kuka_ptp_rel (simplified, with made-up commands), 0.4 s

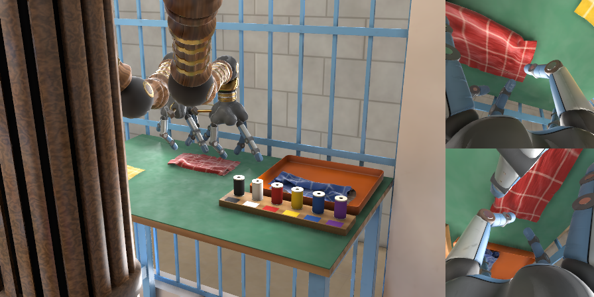R joints -42 42 32 53 -22 -88 39, 743 90 41, 4 -2 -100, 93 -37 4, 33, tips 0 -27 179, 143 0 161, 0 26 179, -146 0 157. L joints -29 33 54 77 -25 -94 -45, 738 287 42, 5 0 -100, -93 37 -5, 34, tips 0 27 179, 146 0 158, 0 -26 179, -146 0 157. Torso joints 515. Base. Camera -651 -724 618, 81 49 -33, 51 -86 -2

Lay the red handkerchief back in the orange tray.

R: PTP_REL {A1 -2.07, A2 -2.09, A3 1.49, A4 4.72, A5 1.83, A6 -3.56, A7 1.75}
R: GRIP(36.0)
R: SET_thumb({thumb_x 0.0, thumb_y -1.3, thumb_z 0.0})
R: SET_middle({middle_x 0.0, middle_y 0.9, middle_z 0.0})
L: PTP_REL {A1 -1.40, A2 -0.86, A3 0.87, A4 2.16, A5 -0.83, A6 -3.53, A7 -2.63}
L: GRIP(36.2)
L: SET_thumb({thumb_x 0.0, thumb_y 0.9, thumb_z 0.0})
